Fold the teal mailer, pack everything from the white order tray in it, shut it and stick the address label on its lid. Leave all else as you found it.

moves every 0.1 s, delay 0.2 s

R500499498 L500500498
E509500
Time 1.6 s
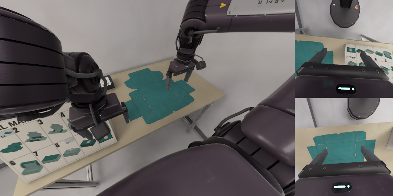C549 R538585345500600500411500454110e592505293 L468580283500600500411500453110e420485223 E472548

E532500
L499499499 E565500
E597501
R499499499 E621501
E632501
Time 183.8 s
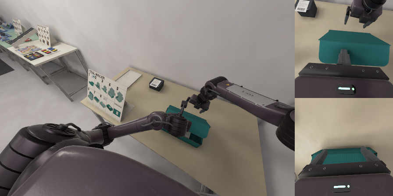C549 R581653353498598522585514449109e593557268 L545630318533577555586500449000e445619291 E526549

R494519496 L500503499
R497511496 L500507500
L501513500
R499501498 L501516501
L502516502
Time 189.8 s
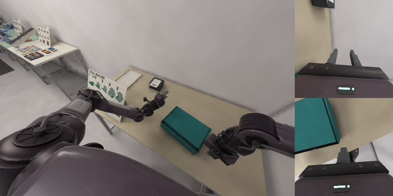C549 R575639276505600504557501418000e623544227 L537639378567509573506400506040e430588319 E526549

B501500501
B506495509
B516486524
B527477541
R505502502500500500500 B536470553
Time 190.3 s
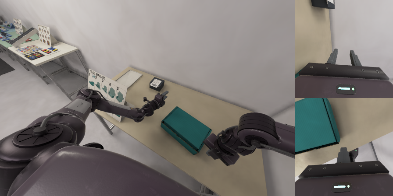C549 R576639276506600504557500418000e624544228 L538638378567509573506400506040e431588320 E526549

B541466561
B543464564
B541466561
B536471554
B528478542
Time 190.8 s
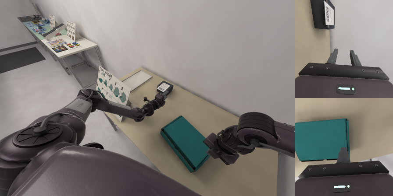C549 R575639276505600504557500418000e622544228 L537639378567509573507400507040e429588319 E526549

B517485527
hold
hold
hold
L499499499
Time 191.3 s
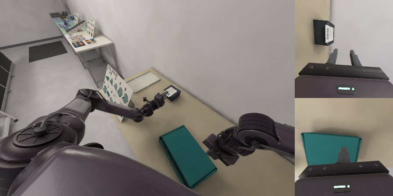C549 R575639274506600504557500418000e621544226 L536639377567509573506400507040e428587317 E526549

hold
hold
hold
hold
hold
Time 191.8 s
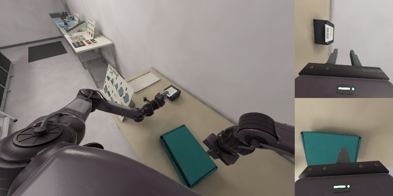C549 R576639276506600504557500418000e623544227 L537639378567509573506400507040e430588319 E526549

hold
L499509505500498500500
L499520513500496500500
L498529519500494500500
L498534522500492500500
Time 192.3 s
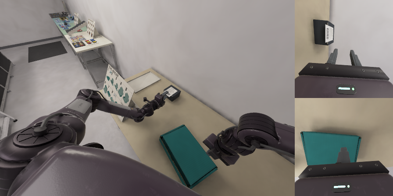C549 R576639276506600504557500418000e623544228 L537640379566509574506400507040e431589319 E526549

L501533521500493500500
L505528520500495500500
L509520521
L513512521
L513506519
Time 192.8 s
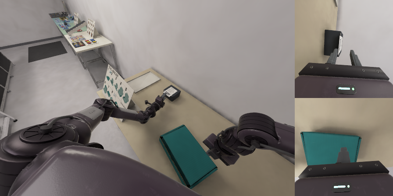C549 R576639275506600504557500418000e623544227 L538657391558509581505400507040e446600313 E526549

L511503516
L506501509
hold
hold
L498498498500500500460
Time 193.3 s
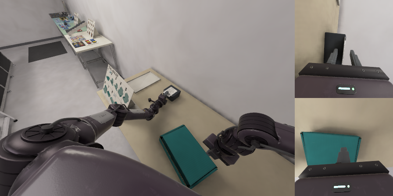C549 R575639275506600504557500418000e622544227 L544661400557509581505400507040e461604309 E526549

hold
hold
hold
hold
hold
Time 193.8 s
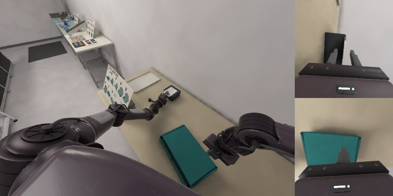C549 R576639275506600504557500418000e623544227 L544661400557509581505400507038e461604310 E526549

hold
hold
hold
hold
L499490498
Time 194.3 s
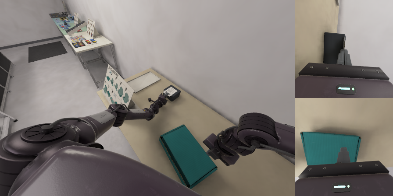C549 R575639275506600504557500418000e623544227 L544661400557508582506400506000e461604310 E526549

L498479498e482486515
L497471496e478481518
L497467495
L498469487
L499474478500502500500
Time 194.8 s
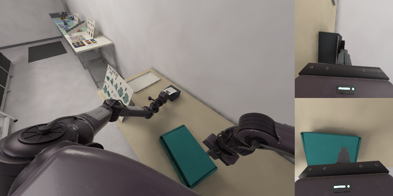C549 R575639275506600504557500418000e622544227 L544654399557509582505400507000e453599314 E526549

L500484464499504500500
L501491453499505500500
L501495447500505501500e486498500
L501495447500504501500e490499499
L502495447500505500500e492501497
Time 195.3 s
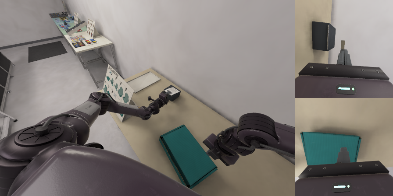C549 R575639275506600504557500418000e623544227 L544643384561511579506401509000e440593318 E526549

L502496447500505500500e494503496
L501496447500505500500e496505496
L501496446500505500500e498507496
L501495447500505500500e501508495
L502495447500505500500e503510493
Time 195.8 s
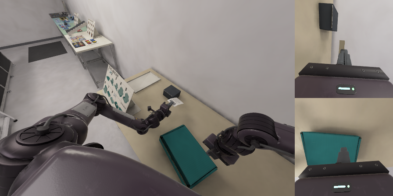C549 R576639275506600504557500418000e623544227 L545641355568512573508401509000e435593317 E526549

L502496447500504500500e505513492
L502497447500504499500e504519486
L502498449500503499500e498526477
L502499451500503500500e494531469
L502500454e493531464
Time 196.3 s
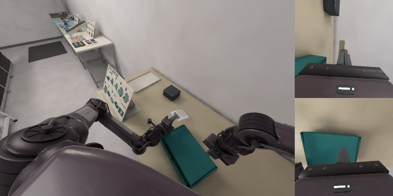C549 R576639276506600504557500418000e623544228 L546639326574513566509401509000e435600312 E526549

L502501456501501499500e495530460
L503502456501501499500e495527456
L503503456e496525453
L503504457e497521450
L503504459e500516455
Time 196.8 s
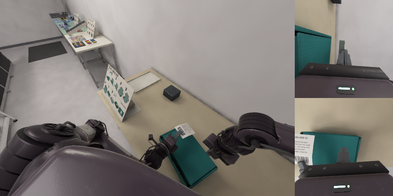C549 R576639276506600504557500418000e623544228 L547639301576512564510401508000e432616292 E526549

L502503465e504510468
L502502474e504507477
L501502486e502504487
hold
hold
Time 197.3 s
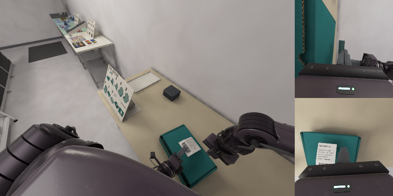C549 R576639276506600504557500418000e623544228 L549641282576512564509401507000e432624271 E526549

hold
R494502504500502500500 L498506499
R489506509500505500500 L497513498
R483511516500509500500 L497517499
R480514521500511500500 L497519500
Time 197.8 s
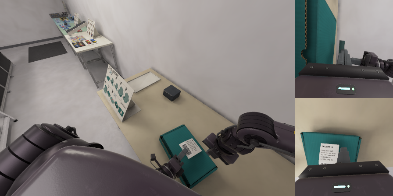C549 R575639277506600504556500417000e622544230 L549643280576512564509401508000e432625270 E526549

R482516519500509500500 L496517500499500501500
R487517514500506500500 L496514499
R492518509 L496512497499500502500
R495519505 L497510497498500502500
R498518502 L498506498
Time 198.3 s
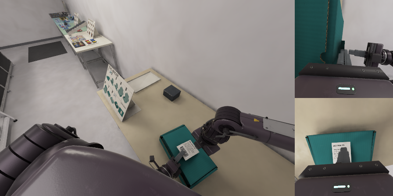C549 R567648286506600502542500409000e616549244 L548652280576513564510401508000e432625267 E526549

R499517501
R499515500e497506504
R499512499
R499509499
L499503499499501500514
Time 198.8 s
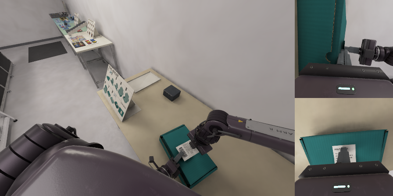C549 R566657288506600502542500409000e614554248 L548654280576515564511401510000e432625267 E526549

L499502499499501500512
L499501499
hold
L498501498
L492502493
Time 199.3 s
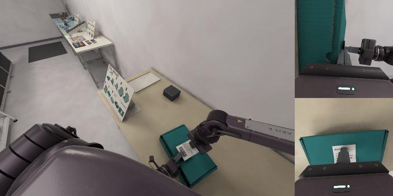C549 R566657289506600503542500409000e614554249 L548654281576515564512401509000e432625268 E526549

L485502488
L479499485
R502507500501501498500 L474496488e476493492
R501499500 L473486504
R497492498 L475475520500499500540
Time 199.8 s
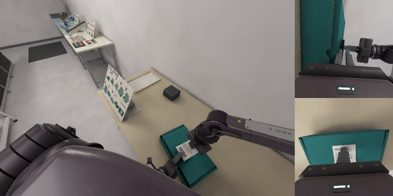C549 R565657289505600502543500409000e614554249 L544652277576515563511401510011e429624268 E526549

R483490492 L476473531500500500540
R471495486 L477477536499500500540
R477504488 L479483540499500501540
R491510495 L483489543499500502540
R499512499 L487492546499500502539
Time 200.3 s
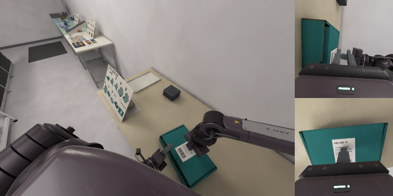C549 R559655285506600503542500409000e612554251 L530641288576517563513401511026e412615275 E526549

R501512499 L488493546499500502500
R501513499 L488494546498500502500
R501512499 L488494545498500502500
R500504499 L490495537499500502500
R497496497 L494496525499500501500
